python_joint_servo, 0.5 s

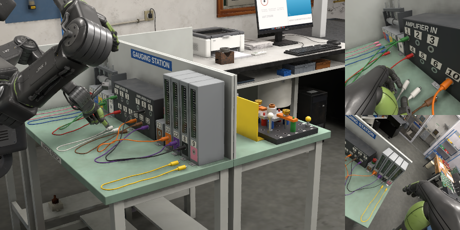R joints 142 49 -78 120 111 -105 75, 302 -166 440, 0 0 -100, 100 0 0, 96, tips 15 -12 123, 21 106 124, 4 106 125, -13 107 122, -28 104 102. L joints 96 46 -127 109 -143 78 -14, 535 300 32, 48 -12 -87, -26 -97 -1, 11, tips 18 -29 106, 17 -65 108, 7 -43 74, -10 -40 66, -22 -39 59. Torso joints 379. Base. Camera -256 -1504 710, 49 81 -31, 85 -53 -3
right.servo_j([2.481, 0.864, -1.356, 2.100, 1.940, -1.833, 1.305])
right.gripper.move(0.096)
right.move_thumb(0.015, -0.012, 0.123)
right.move_index(0.021, 0.106, 0.124)
right.move_middle(0.004, 0.106, 0.125)
right.move_ring(-0.013, 0.107, 0.122)
right.move_little(-0.028, 0.104, 0.102)
left.servo_j([1.681, 0.804, -2.215, 1.899, -2.490, 1.369, -0.239])
left.gripper.move(0.011)
left.move_thumb(0.018, -0.029, 0.106)
left.move_index(0.017, -0.065, 0.108)
left.move_middle(0.007, -0.043, 0.074)
left.move_ring(-0.010, -0.040, 0.066)
left.move_little(-0.022, -0.039, 0.059)
torso.move(0.379)
base.move(0.000, 0.000, 0.000)

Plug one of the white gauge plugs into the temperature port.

right.servo_j([2.480, 0.864, -1.357, 2.100, 1.939, -1.833, 1.304])
left.servo_j([1.656, 0.752, -2.192, 1.833, -2.450, 1.390, -0.216])
left.gripper.move(0.010)
left.move_little(-0.021, -0.039, 0.059)
